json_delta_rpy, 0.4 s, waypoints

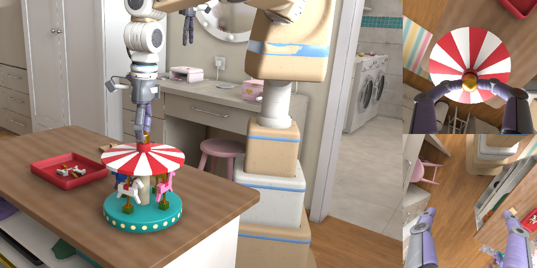R 364 -186 1093, 0 0 -100, 0 100 0, 126, tips 0 -74 146, 0 74 147. L 335 526 901, 1 0 -100, 10 -99 0, 20, tips 0 19 128, 0 -18 129. Base. Camera 96 1317 1177, 12 -95 -30, -99 -14 5

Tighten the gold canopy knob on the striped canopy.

{"right": {"position": {"x": -0.1, "y": 0.1, "z": 0.1}, "rotation": {"roll": 0.1, "pitch": 0.0, "yaw": 0.0}}, "left": {"position": {"x": -1.3, "y": -1.0, "z": -0.5}, "rotation": {"roll": -0.1, "pitch": 0.0, "yaw": 13.3}, "grip": 0.23, "thumb": {"thumb_x": 0.0, "thumb_y": 6.4, "thumb_z": 1.3}, "index": {"index_x": 0.0, "index_y": -4.4, "index_z": 0.5}}}
